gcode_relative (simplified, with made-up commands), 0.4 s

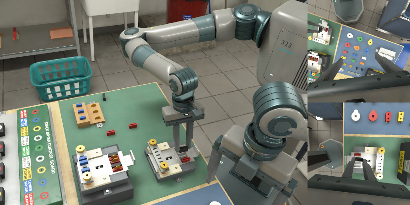R 498 -169 88, 2 16 -99, 84 -54 -7, 31. L 682 93 294, 0 0 -100, 0 100 0, 128. Base. Camera 1069 154 845, -58 -48 -66, -67 74 5

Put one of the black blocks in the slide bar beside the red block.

T1 G91 G1 X-4.0 Y0.9 Z-24.5 A0.2 B-0.4 C2.6 S0.4
